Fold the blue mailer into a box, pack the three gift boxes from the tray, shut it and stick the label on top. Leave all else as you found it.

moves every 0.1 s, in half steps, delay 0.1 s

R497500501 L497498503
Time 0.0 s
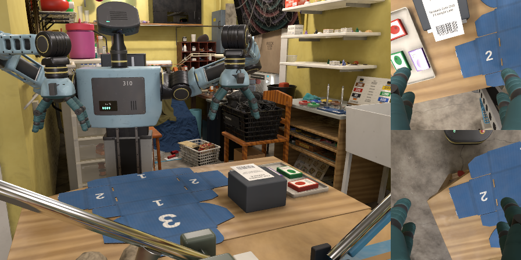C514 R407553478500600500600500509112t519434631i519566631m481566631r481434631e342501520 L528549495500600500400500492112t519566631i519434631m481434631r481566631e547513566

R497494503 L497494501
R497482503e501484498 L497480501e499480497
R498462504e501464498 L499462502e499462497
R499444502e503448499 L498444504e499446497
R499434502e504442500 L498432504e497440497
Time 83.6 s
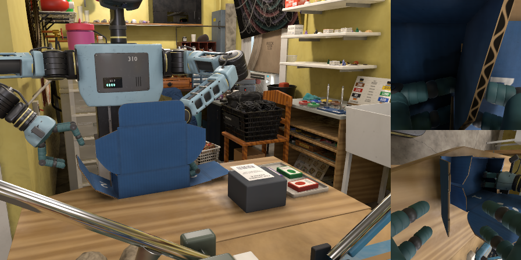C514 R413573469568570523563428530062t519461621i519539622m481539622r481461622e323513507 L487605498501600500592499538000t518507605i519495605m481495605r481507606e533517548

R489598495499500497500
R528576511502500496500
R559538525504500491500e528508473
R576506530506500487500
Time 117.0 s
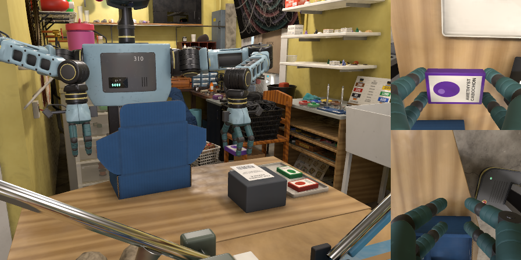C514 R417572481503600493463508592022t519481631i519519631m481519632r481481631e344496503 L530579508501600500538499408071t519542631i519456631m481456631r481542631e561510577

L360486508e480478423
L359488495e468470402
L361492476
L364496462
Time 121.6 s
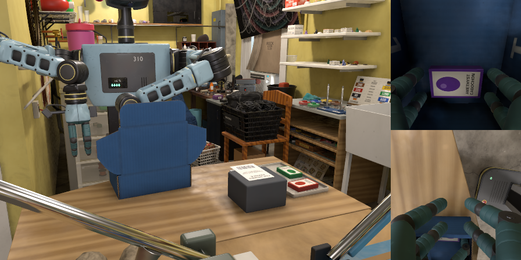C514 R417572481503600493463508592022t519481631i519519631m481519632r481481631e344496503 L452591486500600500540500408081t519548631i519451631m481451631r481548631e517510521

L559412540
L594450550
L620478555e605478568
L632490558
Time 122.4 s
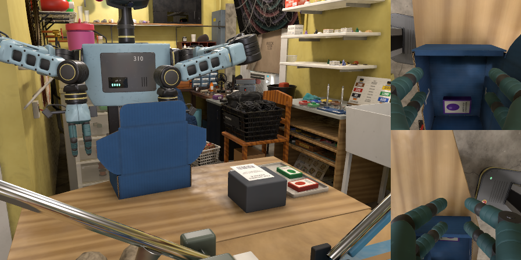C514 R417572481503600493463508592022t519481631i519519631m481519632r481481631e344496503 L484576500499600499540499408083t519550631i519451631m481450631r481549631e548503546

L635498555503504499500
L636498545503512499500
L637500519501532498500e538516601
L636500492501552498500
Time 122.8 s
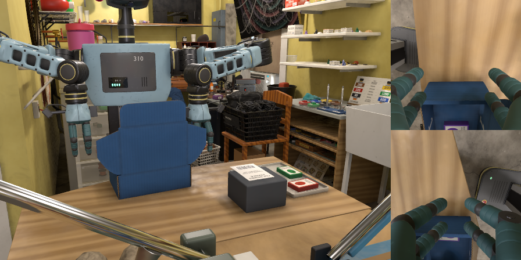C514 R417572482503600493463508592022t519481631i519519631m481519632r481481631e344496503 L507576508499600499536500407083t519550631i519451631m481450631r481549631e559507566

L631500468501570498500
L628502455502580496500
L625502447501584498500
L624502445499584497500
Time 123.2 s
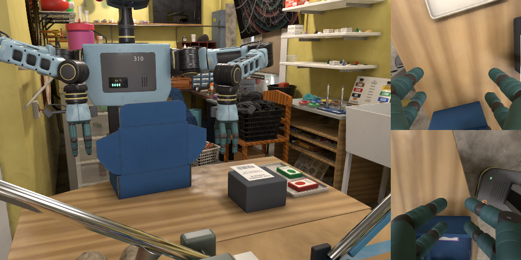C514 R417572481503600493463508592022t519481631i519519631m481519632r481481631e344496503 L528576503499600500498500400083t519550631i519451631m481450631r481549631e560508571

L624502445499584497500
L624500445499586497500
L624500445498586499500
L622500444498586499500e484498449
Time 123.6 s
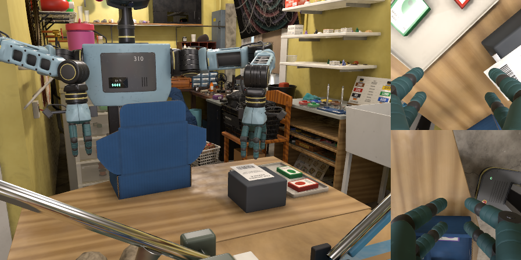C514 R417572481503600493463508592022t519481631i519519631m481519632r481481631e344496503 L546576494499600501457500410083t519550631i519451631m481450631r481549631e560509568

L622502444498586499500
L622508446497582497500
L610538462497566497500
L590564482497548497500
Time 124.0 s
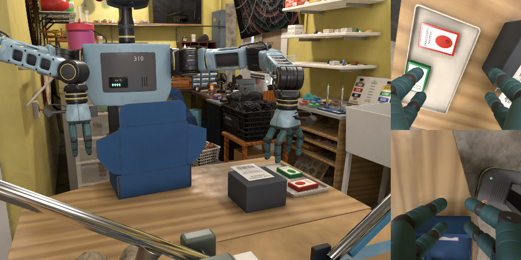C514 R417572481503600493463508592022t519481631i519519631m481519632r481481631e344496503 L567577484498600501420499440083t519550631i519451631m481450631r481549631e557509559

L557560495
L530538503499512497500
L510514502
hold
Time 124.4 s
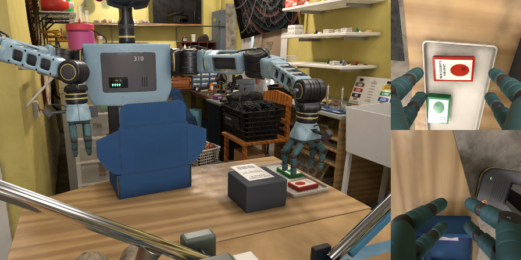C514 R417572481503600493463508592022t519481631i519519631m481519632r481481631e344496503 L579586482499600500409499458083t519550631i519451631m481450631r481549631e553514552

hold
hold
L496524498
L495548498
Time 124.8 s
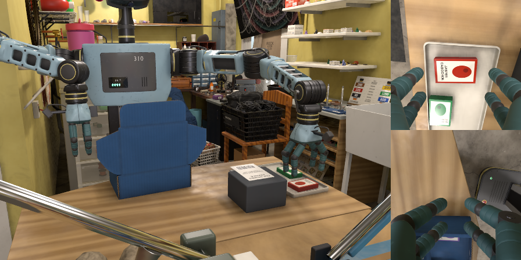C514 R417572481503600493463508592022t519481631i519519631m481519632r481481631e344496503 L579586482500600500409500458083t519550631i519451631m481450631r481549631e553515552

L495558498
L496552500
L494532499
L492516498
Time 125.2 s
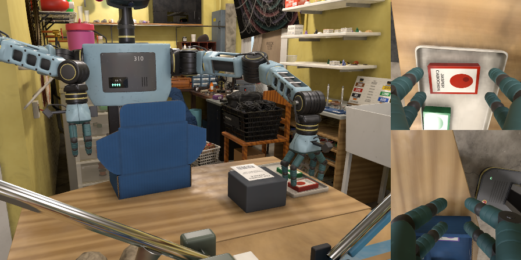C514 R417572481503600493463508592022t519481631i519519631m481519632r481481631e344496503 L579595481500600500409500458083t519550631i519451631m481450631r481549631e552518550

L491510500
L497510503
L498508504
hold
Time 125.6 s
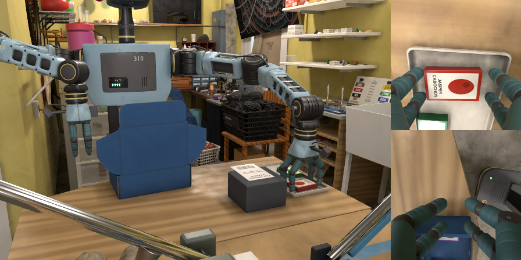C514 R417572481503600493463508592022t519481631i519519631m481519632r481481631e344496503 L578598481500600500409500458083t519550631i519450631m481450631r481549631e551520549

hold
Lt500496500i500504500m500504500r500495500
hold
Lt500496500i500504500m500504500
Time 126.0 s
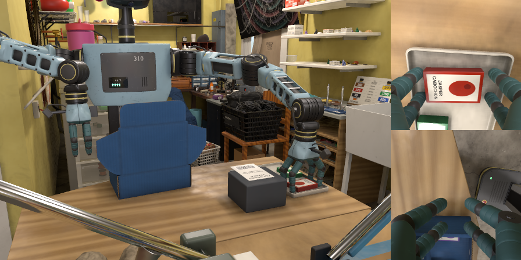C514 R417572481503600493463508592022t519481631i519519631m481519632r481481631e344496503 L578598481500600500409500458081t519548631i519452631m481452631r481548631e551520549

Lt500496500i500504500m500504500r500495500
Lt500496500i500504500m500505500r500495500
Lt500495500i500504500r500495500
Lt500499500i500501500m500501500r500499500
Lt500497500i500506500m500506500r500494500
Lt500494500i500512500m500512500r500489500
hold
Li500510500m500511500
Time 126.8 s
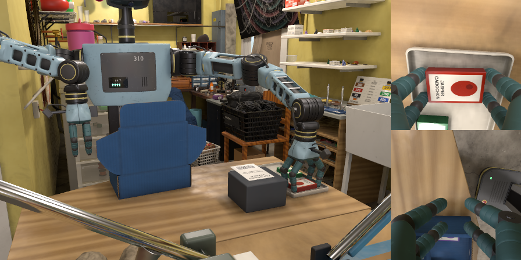C514 R417572481503600493463508592022t519481631i519519631m481519632r481481631e344496503 L578598481500600500409500458070t519543631i519457631m481456631r481543631e551520549

Lt500494500m500510500
Lr500489500
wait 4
L495498502
L495496502
hold
hold
hold
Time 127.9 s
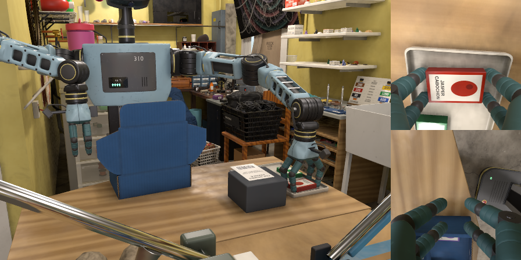C514 R417572481503600493463508592022t519481631i519519631m481519632r481481631e344496503 L577598481500600500409500458070t519543631i519457631m481456631r481543631e551520549

L498454504
L497412503500498500500
L489380506500492500500
L474378513500484500500
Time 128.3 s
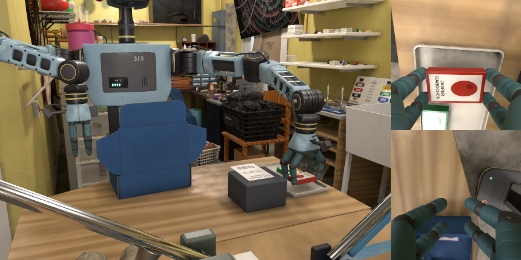C514 R417572481503600493463508592022t519481631i519519631m481519632r481481631e344496503 L578590481500600500409500458070t519543631i519457631m481456631r481543631e553517551

L442406526500464500500e520450547
L411442541500444500500
L387474550502430501500
L376492555502424501500
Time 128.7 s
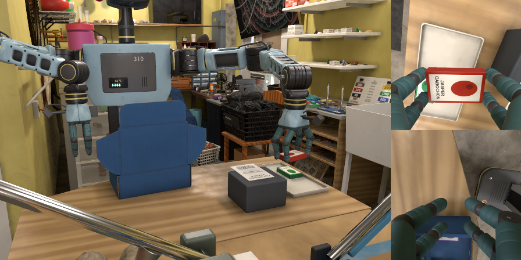C514 R417572481503600493463508592022t519481631i519519631m481519632r481481631e344496503 L568576485501600499421500439070t519543631i519457631m481456631r481543631e556509559

L373498556501420503500
L373502556499420502500
L373502556501420503500
L371502555501420503500
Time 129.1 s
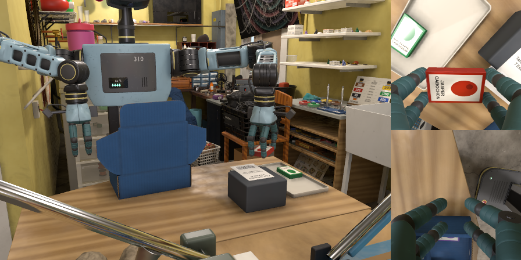C514 R417572481503600493463508592022t519481631i519519631m481519632r481481631e344496503 L548576494501600499455499411070t519543631i519457631m481456631r481543631e560508568

L373502556502420501500
L374502555502420501500
L372502554502420501500e496488485
L371502551501422503500
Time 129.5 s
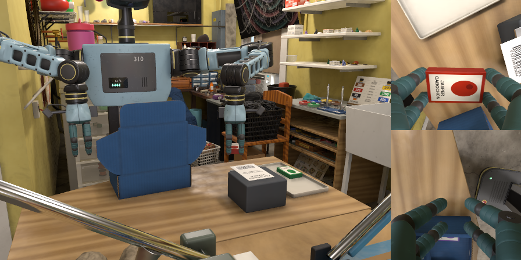C514 R417572481503600493463508592022t519481631i519519631m481519632r481481631e344496503 L527576503501600499499499400070t519543631i519457631m481456631r481543631e560508571

L367502536501432503500
L367502516501446503500
L366502489501466503500
L369502469501482503500
